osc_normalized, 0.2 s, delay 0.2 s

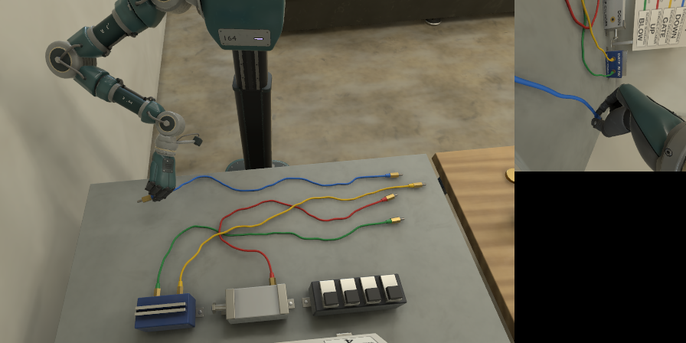R 426 -243 70, 33 -60 -73, 87 49 0, 0, tips 17 36 125, 16 57 126, 6 45 63, -10 43 56, -22 42 51. Base. Camera 843 141 910, -53 -8 -85, -10 99 -4

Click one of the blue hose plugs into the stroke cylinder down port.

[0.112, 0.212, 0.001, 0.007, -0.006, 0.225, 1.00, 0.003, 0.023, -0.013, 0.003, -0.032, -0.012, 0.000, 0.000, 0.000, 0.000, 0.000, 0.000, 0.000, 0.000, 0.000, 0.000, 0.000, 0.000]
